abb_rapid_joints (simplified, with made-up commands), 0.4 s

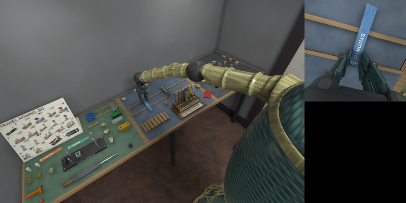R joints 80 4 57 29 116 67 -149, 997 -84 31, -2 0 -100, 15 99 0, 30. Torso joints 825. Base. Camera 135 365 954, 60 -37 -71, -61 -78 -11
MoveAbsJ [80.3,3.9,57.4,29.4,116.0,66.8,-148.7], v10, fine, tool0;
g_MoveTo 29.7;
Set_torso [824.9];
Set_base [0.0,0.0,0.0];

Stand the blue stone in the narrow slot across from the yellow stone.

MoveAbsJ [80.8,4.3,57.4,30.2,115.9,66.9,-148.3], v10, fine, tool0;
g_MoveTo 16.0;
